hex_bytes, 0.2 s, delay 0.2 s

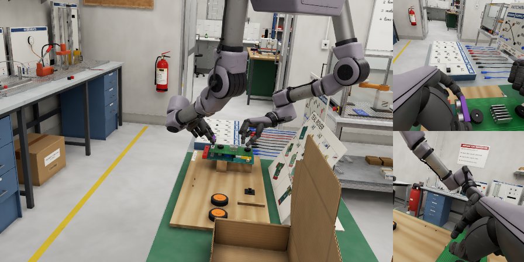R 220 458 1282, -41 79 -45, -90 -44 4, 0, tips 15 35 124, 21 56 126, 5 43 74, -11 40 66, -27 38 59. L 89 466 1324, 64 77 -6, 0 -8 -100, 26, tips 15 -18 124, 23 -73 126, 5 -45 63, -12 -43 56, -28 -40 51. Base. Camera 597, 2 31 95, 100 -6 0

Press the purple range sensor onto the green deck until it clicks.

7E27D2876800800800FEC7F380C7FD7FE80F7FA800800800800800800800800800800800800800800800E42800800800800800800800800800800800800800800800800800800
